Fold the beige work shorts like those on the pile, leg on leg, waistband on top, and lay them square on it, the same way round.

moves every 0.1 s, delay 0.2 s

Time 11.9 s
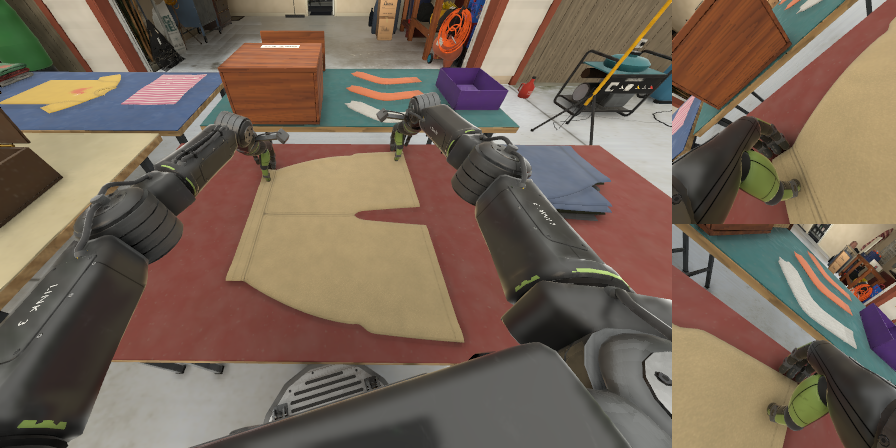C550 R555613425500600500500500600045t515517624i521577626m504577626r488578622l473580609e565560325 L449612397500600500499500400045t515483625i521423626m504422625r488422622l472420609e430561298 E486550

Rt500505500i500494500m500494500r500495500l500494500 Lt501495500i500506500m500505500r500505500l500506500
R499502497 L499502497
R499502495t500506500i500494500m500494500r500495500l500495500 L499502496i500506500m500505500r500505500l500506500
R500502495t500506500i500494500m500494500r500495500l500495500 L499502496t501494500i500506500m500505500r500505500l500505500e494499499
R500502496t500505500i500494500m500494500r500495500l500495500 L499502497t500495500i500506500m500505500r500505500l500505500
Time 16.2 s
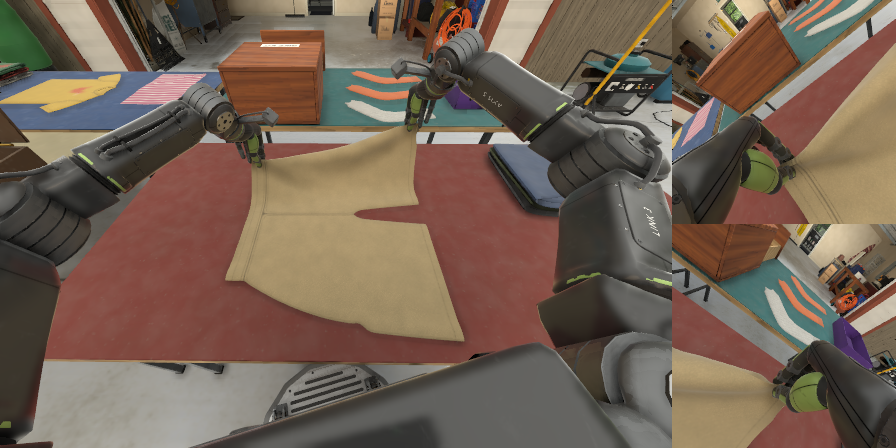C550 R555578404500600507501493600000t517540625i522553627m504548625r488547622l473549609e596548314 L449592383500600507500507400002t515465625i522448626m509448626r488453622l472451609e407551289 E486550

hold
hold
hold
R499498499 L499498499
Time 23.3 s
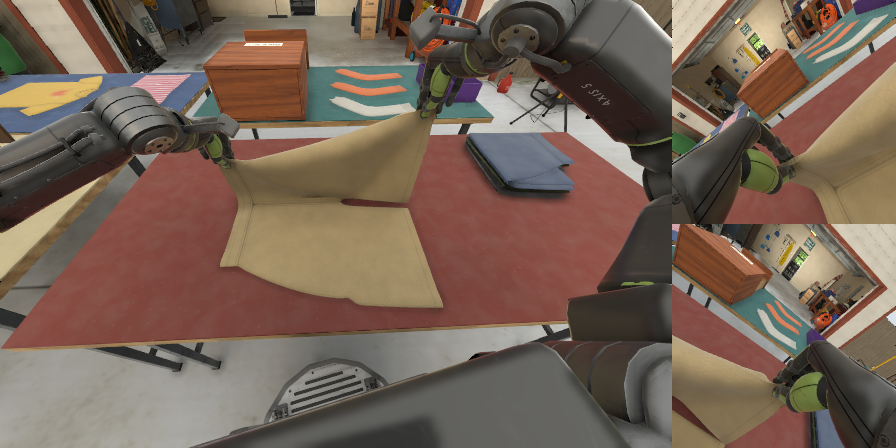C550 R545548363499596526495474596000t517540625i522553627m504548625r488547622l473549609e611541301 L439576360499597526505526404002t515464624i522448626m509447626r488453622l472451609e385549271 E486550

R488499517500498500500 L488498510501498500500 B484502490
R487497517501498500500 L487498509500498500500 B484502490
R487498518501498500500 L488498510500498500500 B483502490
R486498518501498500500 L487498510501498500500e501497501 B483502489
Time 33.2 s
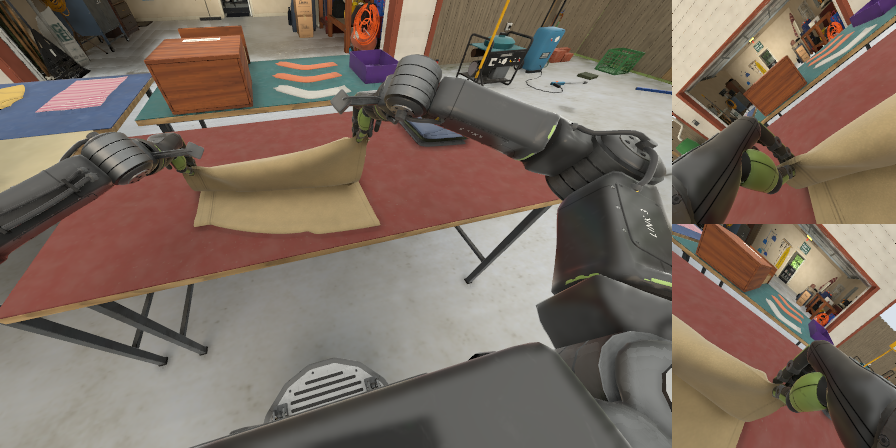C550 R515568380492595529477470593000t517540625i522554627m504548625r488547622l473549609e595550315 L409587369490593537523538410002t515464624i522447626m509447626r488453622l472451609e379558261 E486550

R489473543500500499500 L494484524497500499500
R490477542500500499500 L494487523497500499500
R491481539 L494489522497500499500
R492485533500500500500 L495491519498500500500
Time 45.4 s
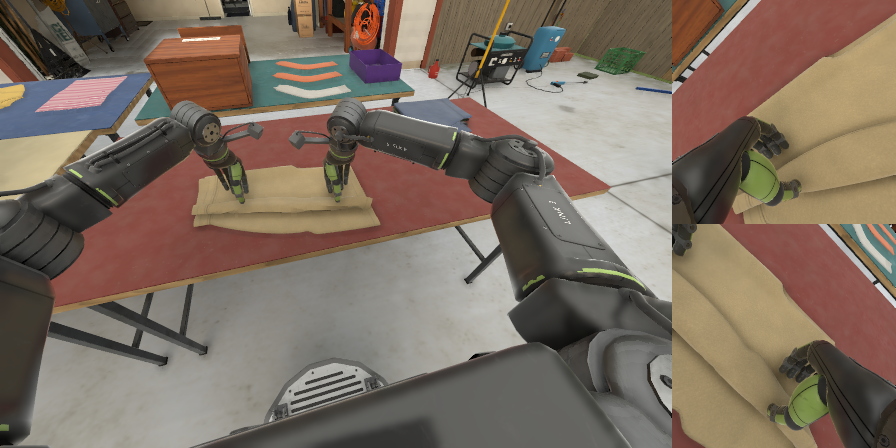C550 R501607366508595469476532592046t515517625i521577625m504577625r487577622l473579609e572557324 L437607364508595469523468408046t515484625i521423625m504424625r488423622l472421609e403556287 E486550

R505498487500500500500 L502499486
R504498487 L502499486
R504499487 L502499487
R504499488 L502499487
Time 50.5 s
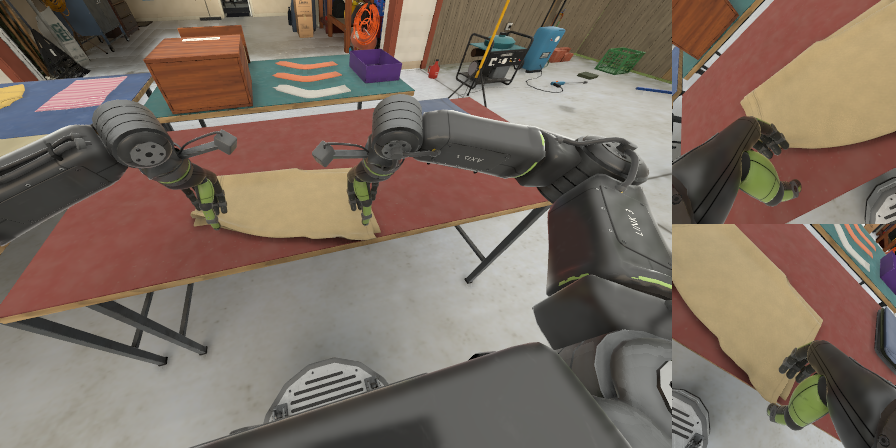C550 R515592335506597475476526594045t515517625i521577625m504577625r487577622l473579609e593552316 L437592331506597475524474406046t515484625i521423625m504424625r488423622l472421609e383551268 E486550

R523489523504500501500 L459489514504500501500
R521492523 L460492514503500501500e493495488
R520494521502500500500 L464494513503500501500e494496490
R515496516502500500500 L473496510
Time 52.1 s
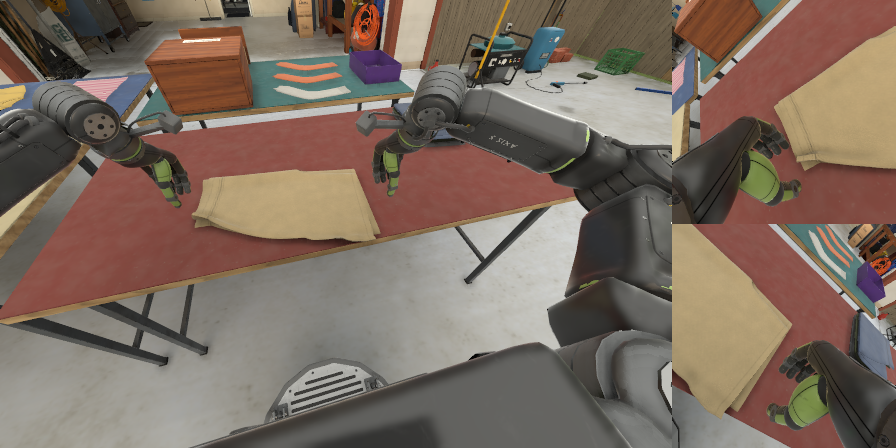C550 R530586352505598483475517595045t515517625i521577625m504577625r487577622l473579609e604551309 L412591346505598478524478405046t515484625i521423625m504424625r488423622l472421609e380551264 E486550

L505525508495500499500
L504524506496500498500
L502522503496500499500
L502519500497500499500
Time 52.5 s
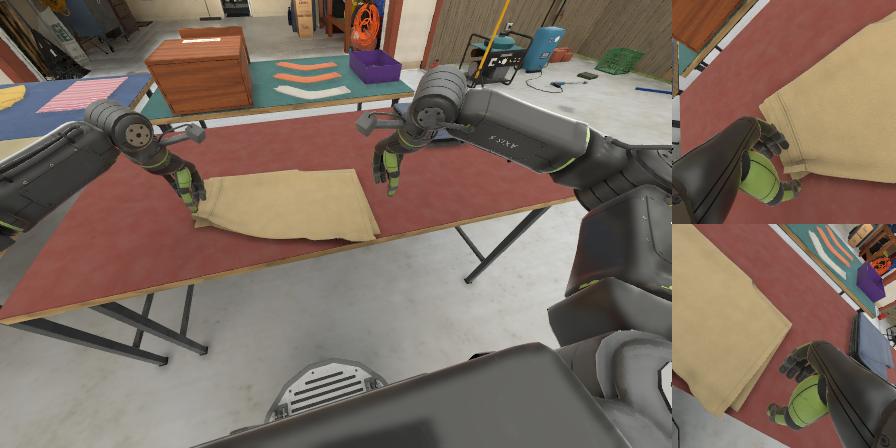C550 R530586351505598483475517595045t515517625i521577625m504577625r487577622l473579609e604551309 L414601350507595471524470408046t515484625i521423625m504424625r488423622l472421609e385555271 E486550

L502511495
L502503490500500500500
L502499487
L503498486
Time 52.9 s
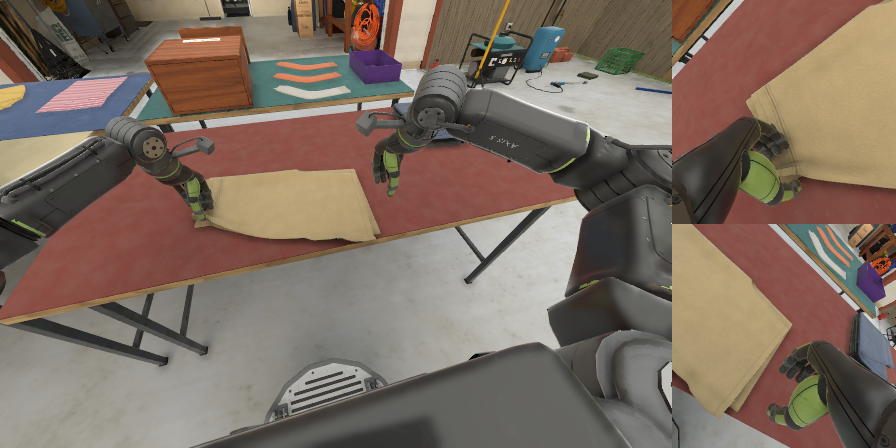C550 R530586351505598483475517595045t515517625i521577625m504577625r487577622l473579609e604551308 L415608350509594467523466409046t515484625i521423625m504424625r488423622l472421609e387558272 E486550

L504498487
L503497487e494497493
L503497487e494496493
L503496487
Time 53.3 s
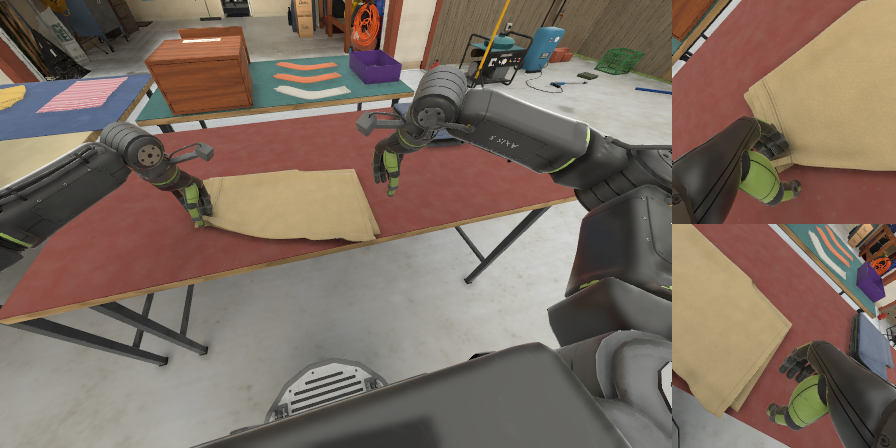C550 R530586351505598483475517595045t515517625i521577625m504577625r487577622l473579609e604551309 L417608344508594467523466409046t515484625i521423625m504424625r488423622l472421609e384559269 E486550

L503495488
L503495488
L503495488
L503494488
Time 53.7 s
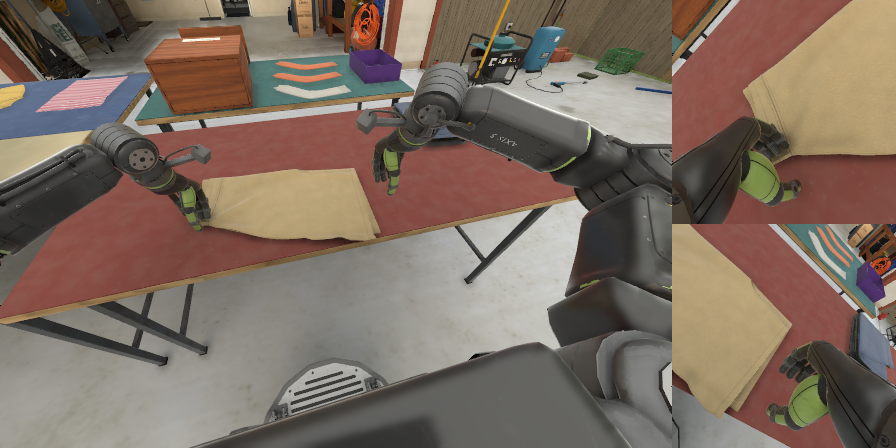C550 R530585352505598483475517595045t515517625i521577625m504577625r487577622l473579609e604551309 L418606339508594467523466409046t515484625i521423625m504423625r488423622l472421609e382557266 E486550

L503493487
L503491486
L504487486
L504483486
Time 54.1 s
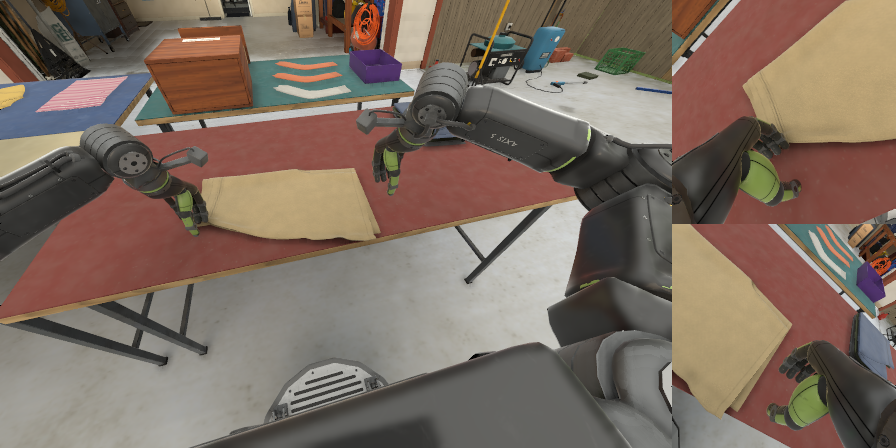C550 R530586352505598483475517595045t515517625i521577625m504577625r487577622l473579609e604551309 L419604334508594467523466409046t515484625i521423625m504423625r488423622l472421609e380556263 E486550

L503477488
L502472492
L501472498
L499477502
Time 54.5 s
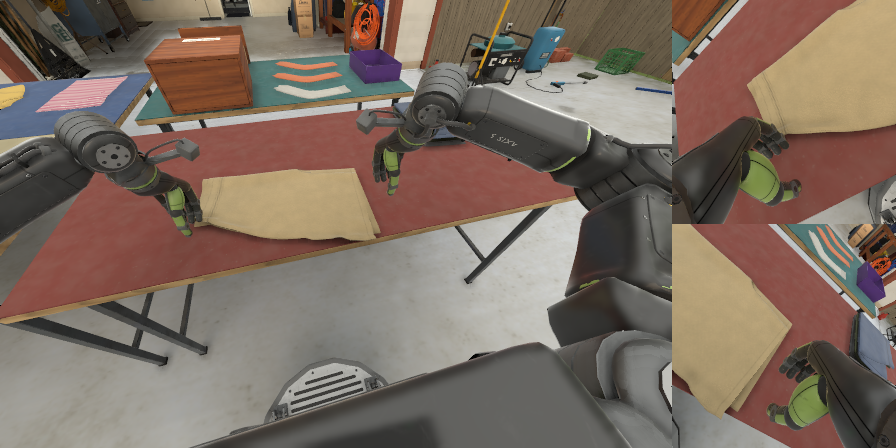C550 R530586352505598483475517595045t515517625i521577625m504577625r487577622l473579609e604551309 L420597330508594468523467409046t515484625i521423625m504423625r488423622l472421609e378554260 E486550

L499486502
L500494501
hold
hold
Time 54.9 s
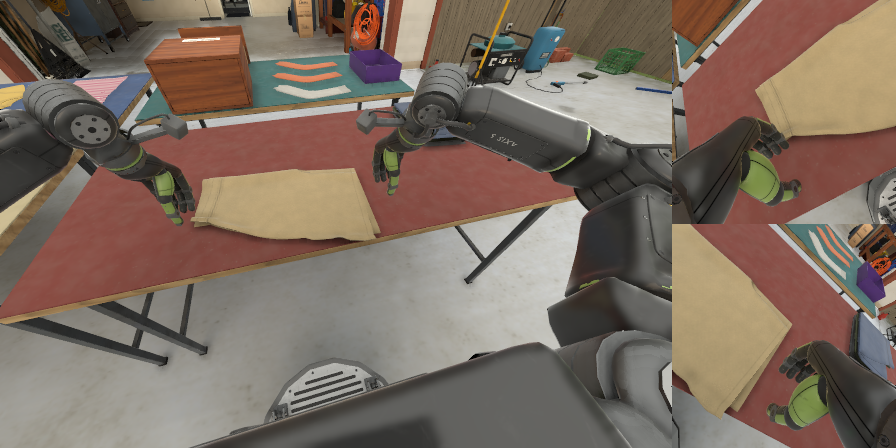C550 R530586352505598483475517595045t515517625i521577625m504577625r487577622l473579609e604551309 L420588330508594467523466409046t515484625i521423625m504423625r488423622l472421609e378550261 E486550

hold
R499499498500501501500
R496499497498501503500
R492500495497501505500
R488500493495502508500e499498501 Le500500499
R483499491493504511500e498498501
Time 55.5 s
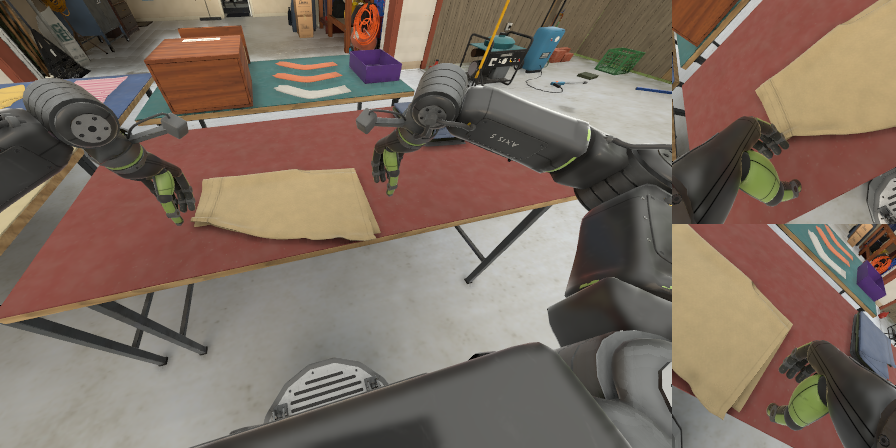C550 R530586351503598482476518595045t515517625i521577625m504577625r487577622l473579609e604551309 L420588330508594467523466409046t515484625i521423625m504423625r488423622l472421609e379550261 E486550

R479498489490505513500e497498501
R474497487488506515500e497500503 Le501497501
R471494485486508518500e497501502
R468491483483510520500e497501502 Le500498500
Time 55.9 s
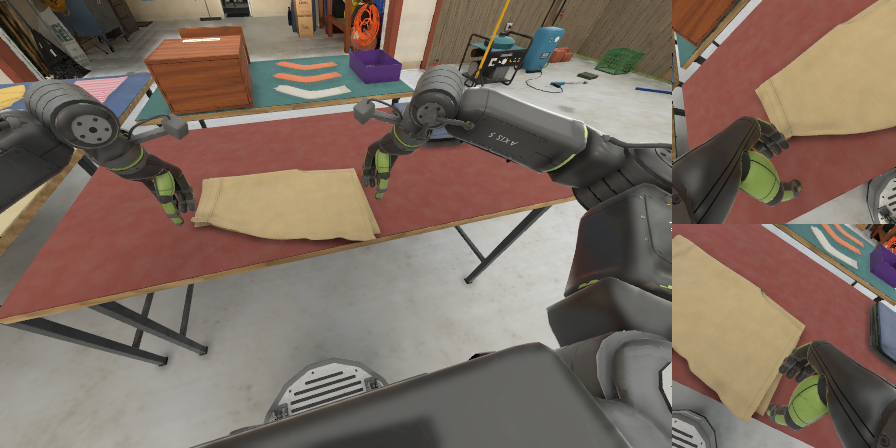C550 R522586347487595472478525594045t515517625i521577625m504577625r487577622l473579609e603550309 L420588330508594467523466409046t515484625i521423625m504423625r488423622l472421609e379550261 E486550

R466487482480512521500e497501503
R464482483476513523500e496501504
R464477484473515524500e496501504
R465471486469517524500e496501504
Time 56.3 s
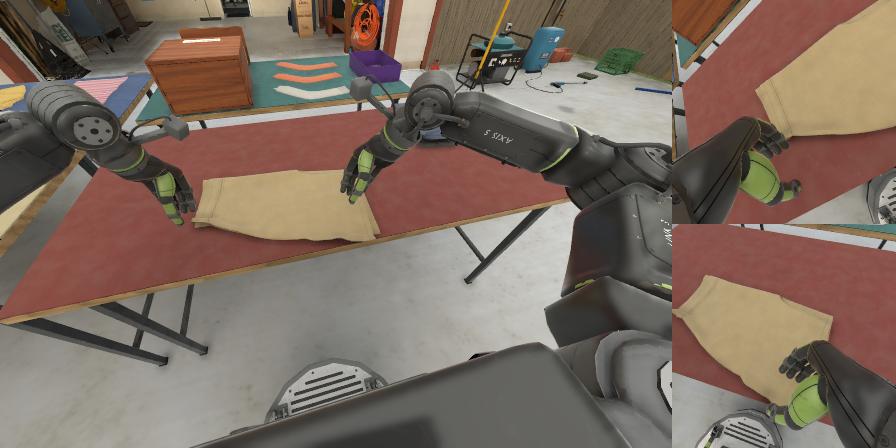C550 R507582340457578455482542589045t515517625i521577625m504577625r487577622l473579609e602552311 L420589330508594467523466409046t515484625i521423625m504423625r488423622l472421609e379550261 E486550

R466466489465518524500e496501504
R468461495461519524500
R471458502458520523500e495502505
R475456509453521523500e495499504
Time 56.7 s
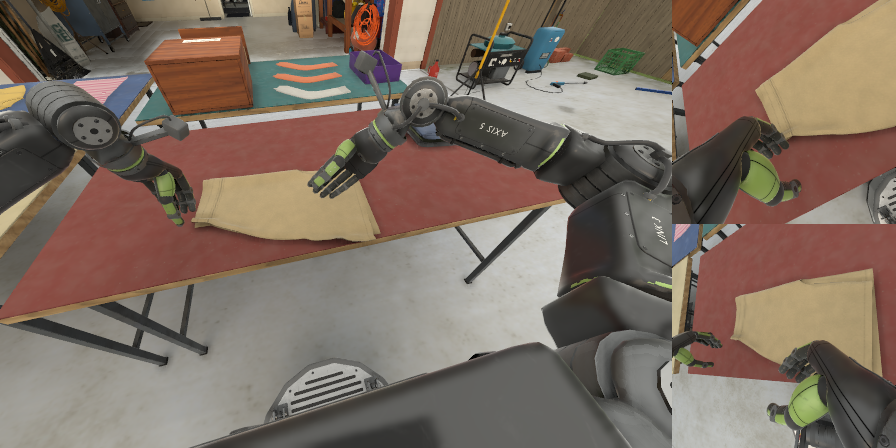C550 R492571334427539444482567572045t515517625i521577625m504577625r487577622l473579609e600552312 L420589330508594467523466409046t515484625i521423625m504423625r488423622l472421609e379550261 E486550

R480456517450521522500e495500504
R485459525447521522500e493502505
R489464531445519521500e493503505
R491471529447515521500e492507505
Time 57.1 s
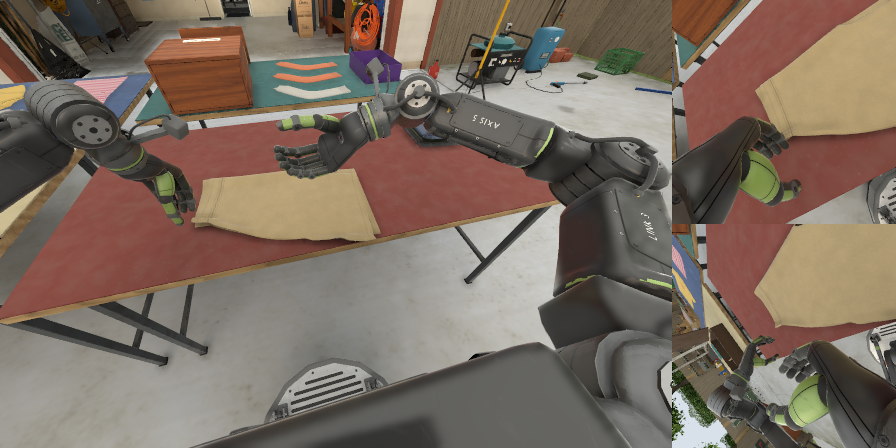C550 R478548339409472471466592517045t515517625i521577625m504577625r487577622l473579609e597552314 L420588330508594467523466409046t515484625i521423625m504423625r488423622l472421609e379550261 E486550

R490480522451512522500e490511506
R490489516455510521500e488518506
R490500514457508518500e489522505
R491509514457508515500
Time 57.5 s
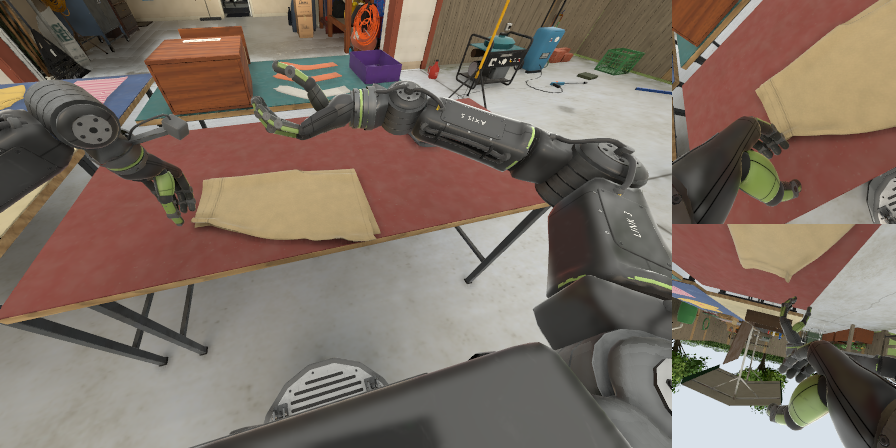C550 R474534354423443528437568463045t515517625i521577625m504577625r487577622l473579609e594553316 L420588330508594467523466409046t515484625i521423625m504423625r488423622l472421609e379550261 E486550

R491523513455507511500
R491531509454507508500
R491539503455506504500e489522501
R493544499455505501500e490521500
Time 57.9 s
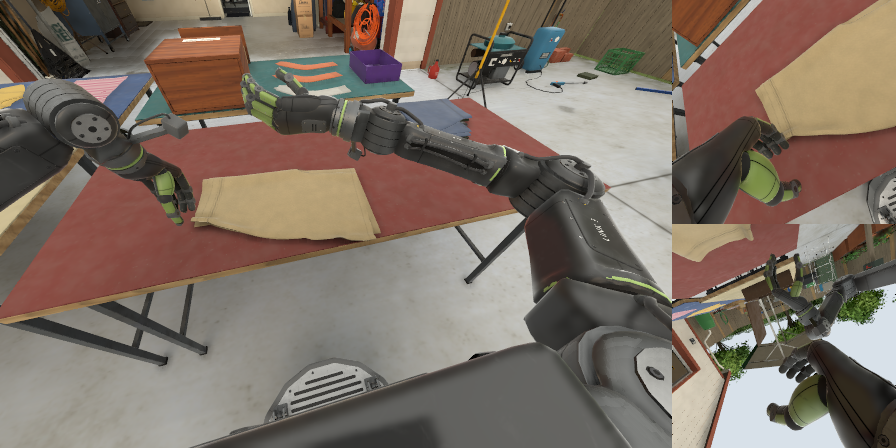C550 R471537361439456566421525443045t515517625i521577625m504577625r487577622l473579609e589563318 L420588330508594467523466409046t515484625i521423625m504423625r488423622l472421609e379550261 E486550

R500543503455506498500e493513500
R512535513456511495500e496498502
R524525520458515493500e500487503
R531517519461517493500
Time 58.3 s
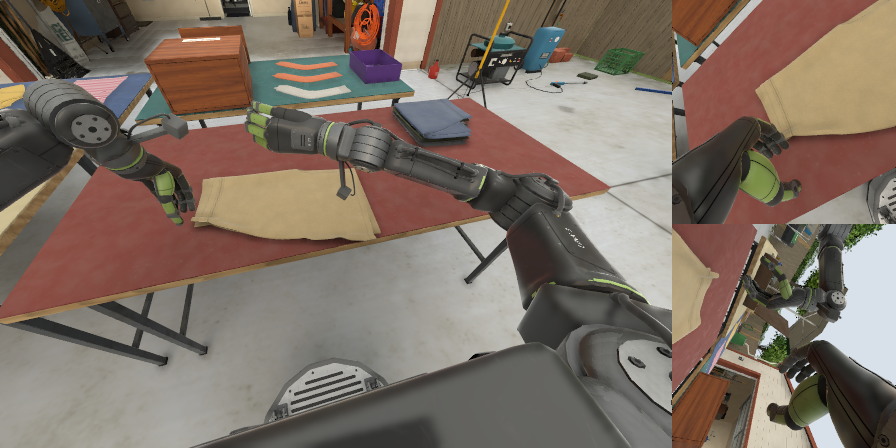C550 R468559364449514585415479452045t515517625i521577625m504577625r487577622l473579609e585571318 L420588330508594467523466409046t515484625i521423625m504423625r488423622l472421609e379550261 E486550

R532513511464517493500
R532510503466516494500
R530506497468514494500
R528503492470513494500
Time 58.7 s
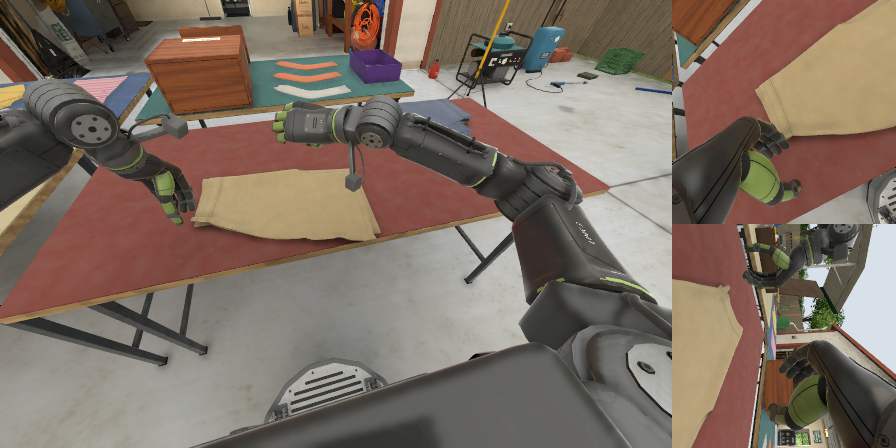C550 R479570371468560573406469485045t515517625i521577625m504577625r487577622l473579609e586565319 L420588330508594467523466409046t515484625i521423625m504423625r488423622l472421609e379550261 E486550

R526499489473512495500
R525496487476511496500
R523493488479509496500e504486499
R521491489482508496500e504484499
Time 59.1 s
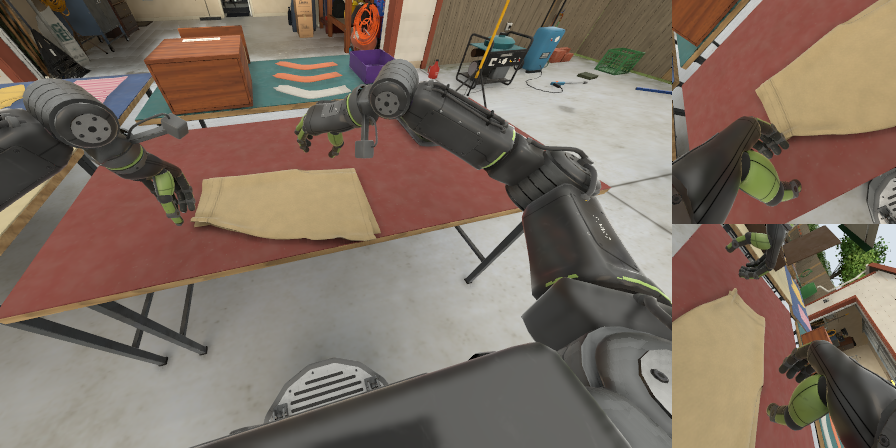C550 R493574367488592538404479520045t515517625i521577625m504577625r487577622l473579609e587558319 L420588330508594467523466409046t515484625i521423625m504423625r488423622l472421609e379550261 E486550

R519490490485508496500
R517490491488507497500
R514490492490505498500
R510492493492504498500
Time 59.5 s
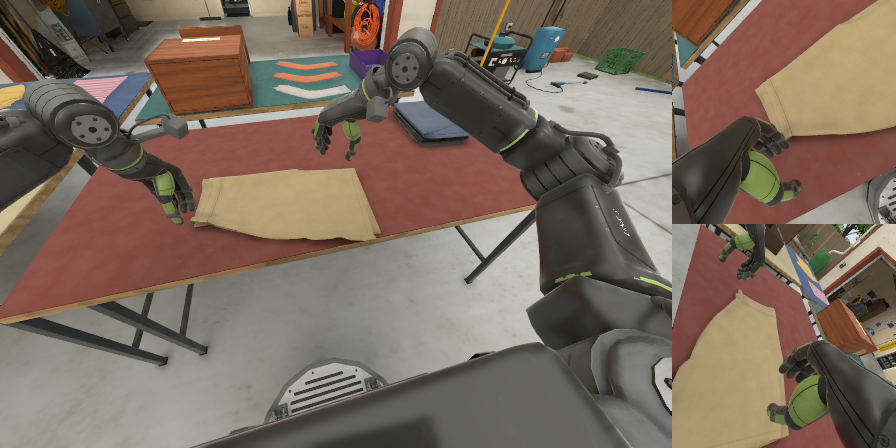C550 R503571362497599512407492537045t515517625i521577625m504577625r487577622l473579609e589552318 L420588330508594467523466409046t515484625i521423625m504423625r488423622l472421609e379550261 E486550

R507495495495503498500
R504497497
hold
R500499499500500500500
